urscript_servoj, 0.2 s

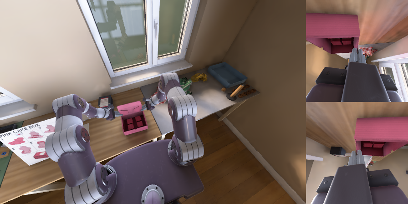R joints 8 49 34 80 82 44 4, 498 -93 911, 20 66 -72, -97 4 -24, 6. L joints 8 55 25 80 74 46 8, 505 93 913, 14 -68 -72, 97 -5 23, 6. Torso joints 810. Base. Camera 12 -24 1677, 55 -20 -81, -33 -94 0
servoj([0.1339, 0.8588, 0.5948, 1.3937, 1.4271, 0.7635, 0.0723]) # right
rq_move(240) # right
servoj([0.1337, 0.9604, 0.4338, 1.4045, 1.2908, 0.8042, 0.1457]) # left
rq_move(240) # left
set_torso([0.810])
set_base([0.000, 0.000, 0.0000])

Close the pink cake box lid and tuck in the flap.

servoj([0.1372, 0.7782, 0.7546, 1.3989, 1.6836, 0.7707, -0.2709]) # right
rq_move(235) # right
servoj([0.1498, 0.8832, 0.5691, 1.4391, 1.5238, 0.7972, -0.1971]) # left
rq_move(235) # left
set_base([0.000, 0.000, 0.0005])
